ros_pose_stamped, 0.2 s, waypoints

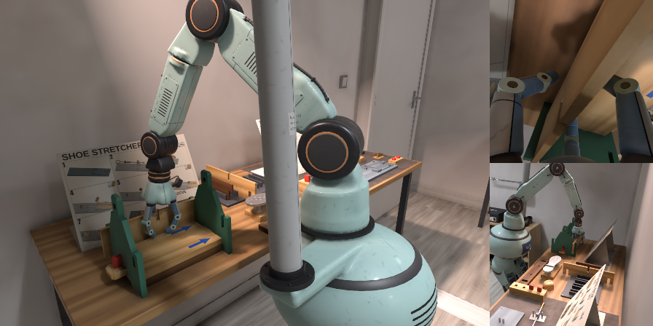R 403 205 61, 4 9 -100, -99 10 -3, 37, tips 0 -27 146, 22 13 146, -23 13 146. Base. Camera -367 546 510, 72 -63 -30, -66 -75 -1
pose: {position: {x: 0.4029, y: 0.2047, z: 0.0609}, orientation: {x: -0.670, y: 0.741, z: 0.021, w: 0.045}}
gripper: {position: 0.0370}
thumb: {thumb_x: 0.0000, thumb_y: -0.0272, thumb_z: 0.1461}
index: {index_x: 0.0220, index_y: 0.0129, index_z: 0.1464}
middle: {middle_x: -0.0230, middle_y: 0.0135, middle_z: 0.1465}
base: {forward: 0.0000, left: 0.0000, turn_left: 0.000}

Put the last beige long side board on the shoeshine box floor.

pose: {position: {x: 0.4020, y: 0.2044, z: 0.0910}, orientation: {x: -0.670, y: 0.741, z: 0.021, w: 0.044}}
gripper: {position: 0.0373}
thumb: {thumb_x: 0.0000, thumb_y: -0.0270, thumb_z: 0.1460}
index: {index_x: 0.0220, index_y: 0.0126, index_z: 0.1462}
middle: {middle_x: -0.0228, middle_y: 0.0132, middle_z: 0.1466}
